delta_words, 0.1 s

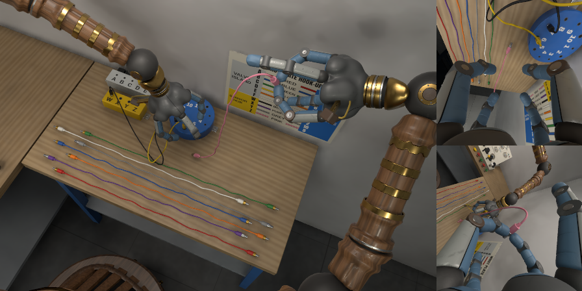R 149 630 468, -83 42 37, 23 -35 91, 7, tips 0 -13 162, 116 0 177, 0 14 163, -117 0 177. L -51 1039 597, 39 91 -11, -54 32 78, 80, tips 0 50 179, 50 0 179, 0 -50 179, -50 0 179. Base. Camera 1243, 4 89 45, 100 -5 0

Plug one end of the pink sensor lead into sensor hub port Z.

R up 25 away 1 tipaway 3 ccw 1 tipleft 2 close 7t500508494i501500500m500485489r500500500 L right 6 down 8 near 18 tipaway 1 cw 8 tipright 2 open 1t500500500i500500500m500500500r500500500 B500500500
